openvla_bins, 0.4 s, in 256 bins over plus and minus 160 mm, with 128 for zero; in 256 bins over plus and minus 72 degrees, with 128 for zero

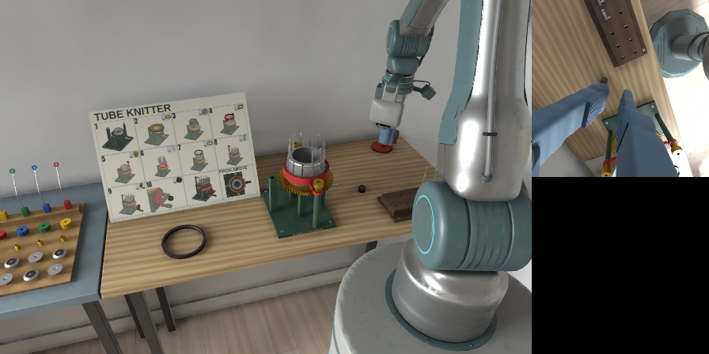R 304 -97 982, 0 81 59, -44 53 -73, 17. Base. Camera 727, -3 -80 -60

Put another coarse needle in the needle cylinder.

201 140 137 126 88 98 48 128 128 128
